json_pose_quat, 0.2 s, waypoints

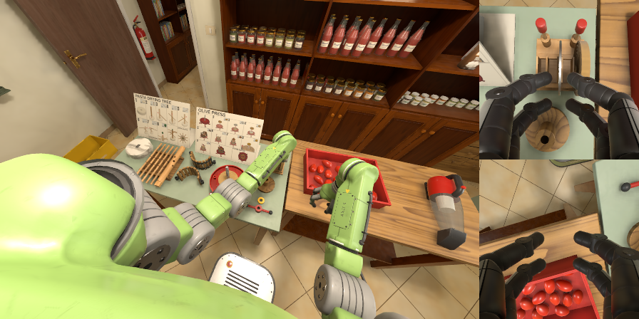R 459 -199 209, 1 0 -100, 17 99 0, 34, tips 18 -25 147, 18 25 147, -18 25 147, -18 -25 147. L 679 38 159, 42 5 -91, 9 -100 -1, 16, tips 18 16 147, 18 -16 147, -18 -16 146, -18 16 147. Base. Head 22 54. Camera 103 27 861, 55 23 -81, 38 -93 0
{"right": {"position": [0.459, -0.199, 0.209], "rotation": [0.004, 0.086, 0.996, 0.000], "gripper": 0.034, "thumb": [0.018, -0.025, 0.147], "index": [0.018, 0.025, 0.147], "middle": [-0.018, 0.025, 0.147], "ring": [-0.018, -0.025, 0.147]}, "left": {"position": [0.679, 0.038, 0.159], "rotation": [0.014, -0.975, -0.043, -0.217], "gripper": 0.016, "thumb": [0.018, 0.016, 0.147], "index": [0.018, -0.016, 0.147], "middle": [-0.018, -0.016, 0.146], "ring": [-0.018, 0.016, 0.147]}, "base": [0.000, 0.000, 0.000], "head": [0.388, 0.934]}

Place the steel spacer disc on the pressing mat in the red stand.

{"right": {"index": [0.018, 0.026, 0.147], "middle": [-0.018, 0.026, 0.147], "ring": [-0.018, -0.026, 0.147]}, "left": {"position": [0.678, 0.038, 0.158], "rotation": [0.014, -0.975, -0.042, -0.218], "gripper": 0.017, "middle": [-0.018, -0.017, 0.147]}}
